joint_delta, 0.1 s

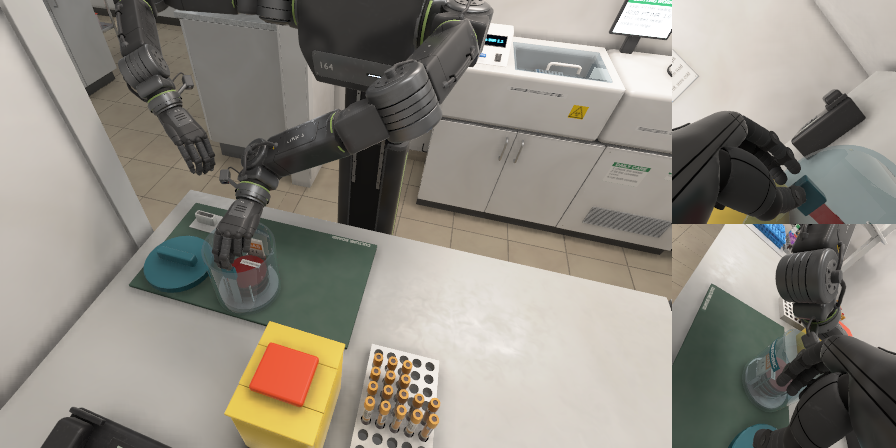R joints 107 76 -120 121 112 -40 -43, 426 -221 215, 7 5 -100, 30 95 7, 42, tips 13 12 104, 17 67 106, 3 67 105, -11 67 103, -23 69 92. L joints 90 0 -123 87 26 -80 125, 587 -53 153, 46 3 -89, -88 -15 -46, 10, tips 13 -28 105, 21 -51 105, 4 -51 105, -9 -36 47, -18 -35 43. Torso joints 819. Base. Camera 912 297 711, -64 -27 -72, -40 91 2

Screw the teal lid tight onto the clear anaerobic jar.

R483460520458560432377501t500500500m500500500r500500500l500499500 L502499496486499513498519t500510500i499489500m501490500r500502505l500501503 B500500500
